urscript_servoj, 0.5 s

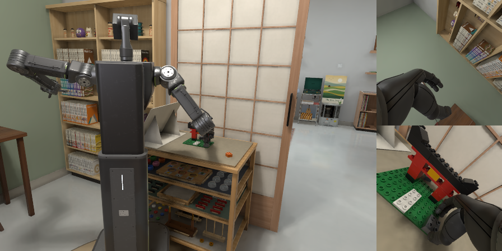R joints -34 34 20 111 20 -52 32, 334 -465 50, 1 -1 -100, 88 -47 1, 40, tips 12 13 104, 20 65 105, 5 66 105, -8 34 52, -17 33 47. L joints 39 108 -69 117 -14 -54 123, 440 600 346, 54 45 -71, -54 -45 -71, 41, tips 13 -12 104, 20 -66 105, 5 -66 105, -8 -33 55, -18 -33 50. Torso joints 770. Base. Camera -1232 -242 578, 97 -6 -25, -5 -100 3
servoj([-0.5899, 0.5951, 0.3544, 1.9380, 0.3497, -0.8991, 0.5541]) # right
rq_move(128) # right
set_thumb([0.012, 0.013, 0.104]) # right
set_index([0.020, 0.065, 0.105]) # right
set_middle([0.005, 0.066, 0.105]) # right
set_ring([-0.008, 0.034, 0.052]) # right
set_little([-0.017, 0.033, 0.047]) # right
servoj([0.6813, 1.8837, -1.2062, 2.0499, -0.2515, -0.9415, 2.1526]) # left
rq_move(125) # left
set_thumb([0.013, -0.012, 0.104]) # left
set_index([0.020, -0.066, 0.105]) # left
set_middle([0.005, -0.066, 0.105]) # left
set_ring([-0.008, -0.033, 0.055]) # left
set_little([-0.018, -0.033, 0.050]) # left
set_torso([0.770])
set_base([0.000, 0.000, 0.0000])

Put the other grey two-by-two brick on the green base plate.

servoj([-0.6665, 0.7227, 0.5865, 2.2069, 0.5616, -1.1782, 0.5780]) # right
rq_move(124) # right
set_index([0.020, 0.066, 0.105]) # right
set_ring([-0.008, 0.034, 0.054]) # right
set_little([-0.018, 0.033, 0.049]) # right
set_little([-0.017, -0.032, 0.050]) # left
set_base([0.000, 0.000, 0.0001])
